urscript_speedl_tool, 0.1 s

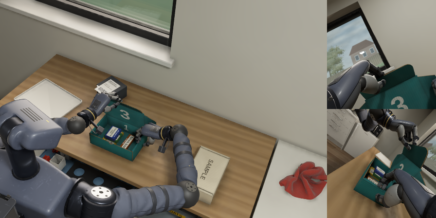R 9 1301 1104, -29 94 18, -84 -34 43, 18, tips 15 30 124, 23 63 125, 6 64 125, -10 40 66, -21 39 60. L -107 1136 1180, 58 55 60, -24 82 -52, 0, tips 16 -45 122, 23 -57 127, 6 -56 126, -10 -40 59, -21 -40 54. Base. Camera 2160, 6 70 71, 100 -8 0

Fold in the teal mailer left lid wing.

speedl(in_tool([0.000, 0.000, 0.000, 0.00, 0.00, 0.00]), a=5) # right
rq_move(203) # right
set_thumb([0.000, 0.000, 0.000]) # right
set_index([0.000, 0.000, 0.000]) # right
set_middle([0.000, 0.000, 0.000]) # right
set_ring([0.000, 0.000, 0.000]) # right
set_little([0.000, 0.000, 0.000]) # right
speedl(in_tool([-0.028, 0.032, 0.107, 1.01, -0.02, 0.26]), a=5) # left
rq_move(254) # left
set_thumb([0.000, 0.000, 0.000]) # left
set_index([0.000, 0.000, 0.000]) # left
set_middle([0.000, 0.000, 0.000]) # left
set_ring([0.000, 0.000, 0.000]) # left
set_little([0.000, 0.000, 0.000]) # left
set_base([0.000, 0.000, 0.00])
